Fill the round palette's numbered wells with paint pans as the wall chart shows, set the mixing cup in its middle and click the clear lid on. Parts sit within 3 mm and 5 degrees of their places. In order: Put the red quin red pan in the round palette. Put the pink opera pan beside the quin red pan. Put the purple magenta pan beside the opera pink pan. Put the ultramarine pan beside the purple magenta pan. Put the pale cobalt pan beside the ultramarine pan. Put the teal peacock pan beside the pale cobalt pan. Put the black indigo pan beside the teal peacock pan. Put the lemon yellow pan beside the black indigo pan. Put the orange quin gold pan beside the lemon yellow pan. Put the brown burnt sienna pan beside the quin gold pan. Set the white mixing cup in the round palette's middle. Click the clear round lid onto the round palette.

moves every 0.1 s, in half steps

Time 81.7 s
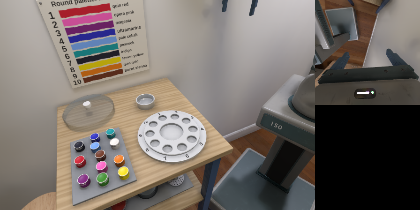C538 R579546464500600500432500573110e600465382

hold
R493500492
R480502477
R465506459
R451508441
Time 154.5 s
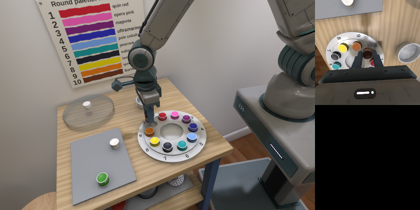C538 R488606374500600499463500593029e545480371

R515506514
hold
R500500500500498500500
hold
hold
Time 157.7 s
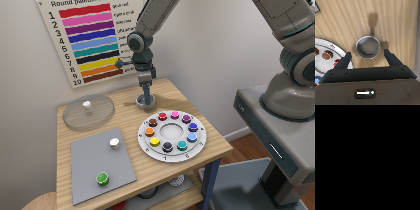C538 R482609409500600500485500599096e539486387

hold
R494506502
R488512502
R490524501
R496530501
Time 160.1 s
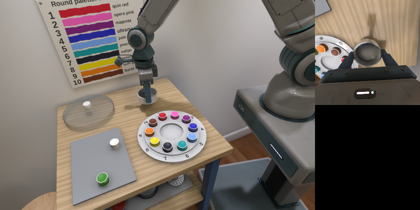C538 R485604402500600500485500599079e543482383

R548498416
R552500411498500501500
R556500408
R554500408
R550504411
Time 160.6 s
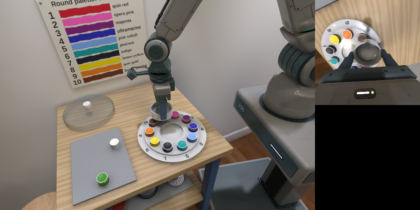C538 R499604378500600500485500599079e552475372

R547510419
R535510440
R523508461
R511504482
hold
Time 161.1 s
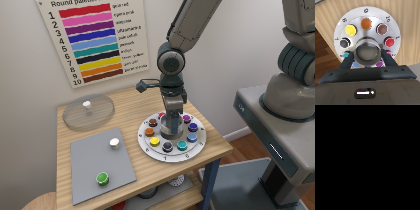C538 R506606366500600500485500599079e555474366

hold
hold
R499516498
R499532496
R497532499
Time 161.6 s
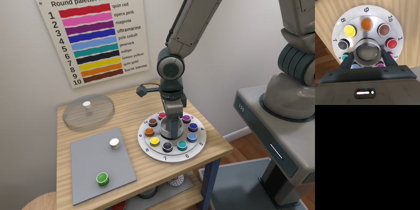C538 R506610365500600500485500599079e553475366

R498522501
R502516499
R502516499500500500510
R500510500
hold
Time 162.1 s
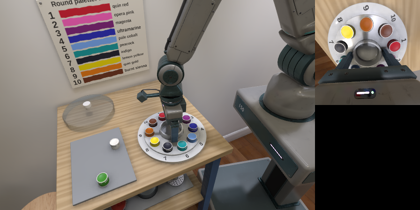C538 R506614365500600500485501599089e549478366

hold
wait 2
R500476500
R498452501
R489440506
R473444513500500500460e530484501
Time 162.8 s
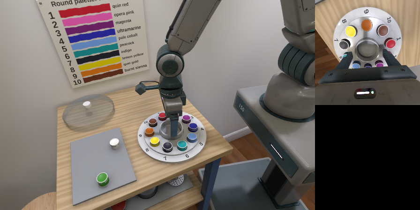C538 R505606366500600500485500599089e555474366

R448460522500500500460
R427476529500500500469
R409490537
R402498541
R399500540
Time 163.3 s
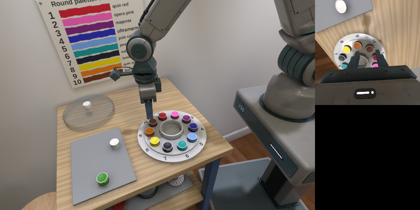C538 R485599374500600499485501599046e547479368

R398500541
R398500543
R398500543
R398500541
R398500541
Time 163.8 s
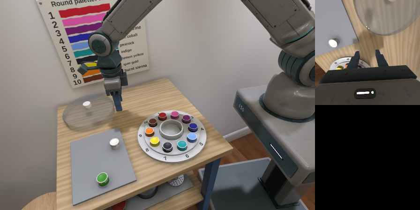C538 R457600385501600499485501599046e530493374

R398500541
R399500540
R403502539
R413506536
R433508527
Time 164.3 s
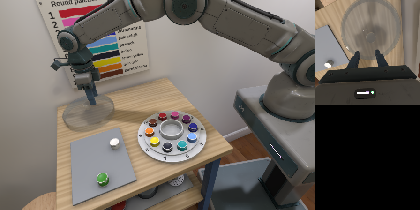C538 R431601396501600499485501599046e514518382

R455506517
R477502508
hold
hold
hold
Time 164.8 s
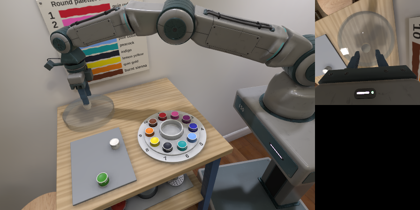C538 R425602399500600499485501599046e511529384

R500500500502500499500
R497500499
R494500496
R492500494
R492504494
